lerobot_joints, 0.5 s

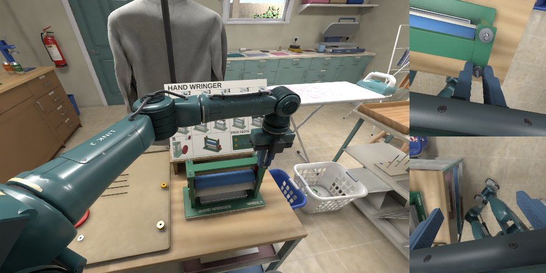R joints 120 71 -92 121 -67 107 -83, 336 -300 355, 0 0 -100, -69 -72 0, 110. L joints 88 6 -87 66 87 -92 -90, 525 -9 199, 0 0 -100, 49 -87 0, 16. Torso joints 433. Base. Head 21 36. Camera 110 32 576, 75 29 -59, 36 -93 0
{"right_j1.pos": 120.3, "right_j2.pos": 71.4, "right_j3.pos": -92.2, "right_j4.pos": 121.4, "right_j5.pos": -67.2, "right_j6.pos": 107.3, "right_j7.pos": -82.9, "right_grip.pos": 100, "left_j1.pos": 88.1, "left_j2.pos": 5.9, "left_j3.pos": -87.1, "left_j4.pos": 66.4, "left_j5.pos": 87.2, "left_j6.pos": -91.9, "left_j7.pos": -90.4, "left_grip.pos": 15, "t1.pos": 433.2, "forward.pos": 0.0, "left.pos": 0.0, "turn_left.pos": 0.0, "pan.pos": 21.4, "tilt.pos": 36.5}

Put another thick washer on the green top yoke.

{"right_j1.pos": 120.3, "right_j2.pos": 71.5, "right_j3.pos": -92.2, "right_j4.pos": 121.4, "right_j5.pos": -67.2, "right_j6.pos": 107.3, "right_j7.pos": -82.9, "right_grip.pos": 100, "left_j1.pos": 89.2, "left_j2.pos": 5.9, "left_j3.pos": -86.3, "left_j4.pos": 66.5, "left_j5.pos": 87.7, "left_j6.pos": -93.2, "left_j7.pos": -90.3, "left_grip.pos": 25, "t1.pos": 433.2, "forward.pos": 0.0, "left.pos": 0.0, "turn_left.pos": 0.0, "pan.pos": 21.4, "tilt.pos": 36.5}
